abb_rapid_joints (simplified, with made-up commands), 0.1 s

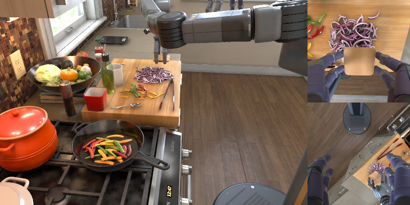R joints 112 32 -82 120 116 -97 1, 452 26 419, 0 0 -100, 0 100 0, 151, tips 22 -87 176, 22 87 176, -22 87 176, -22 -87 176. L joints 77 36 -78 67 -101 90 -15, 713 173 160, -1 0 -100, 71 -71 0, 83, tips 22 53 176, 22 -49 176, -22 -49 176, -22 52 176. Torso joints 796. Camera -280 1010 687, 66 -52 -53, -62 -78 -1
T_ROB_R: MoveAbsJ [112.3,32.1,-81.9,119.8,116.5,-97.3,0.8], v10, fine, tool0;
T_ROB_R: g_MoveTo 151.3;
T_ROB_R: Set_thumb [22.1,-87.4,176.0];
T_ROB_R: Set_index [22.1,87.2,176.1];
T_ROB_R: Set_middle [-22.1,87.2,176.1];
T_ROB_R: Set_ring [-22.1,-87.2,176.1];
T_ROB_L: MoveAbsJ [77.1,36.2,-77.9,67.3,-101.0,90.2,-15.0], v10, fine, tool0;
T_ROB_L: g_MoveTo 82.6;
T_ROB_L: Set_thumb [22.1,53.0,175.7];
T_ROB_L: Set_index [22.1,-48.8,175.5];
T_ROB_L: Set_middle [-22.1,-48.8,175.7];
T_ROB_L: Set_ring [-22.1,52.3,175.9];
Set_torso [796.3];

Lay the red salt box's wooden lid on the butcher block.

T_ROB_R: MoveAbsJ [112.3,32.2,-81.9,119.9,116.5,-97.2,0.7], v10, fine, tool0;
T_ROB_L: MoveAbsJ [77.9,28.2,-78.4,59.9,-102.1,89.4,-14.4], v400, fine, tool0;
T_ROB_L: g_MoveTo 67.7;
T_ROB_L: Set_thumb [22.1,48.1,175.5];
T_ROB_L: Set_index [22.1,-36.7,174.1];
T_ROB_L: Set_middle [-22.1,-36.6,174.1];
T_ROB_L: Set_ring [-22.1,36.7,174.2];
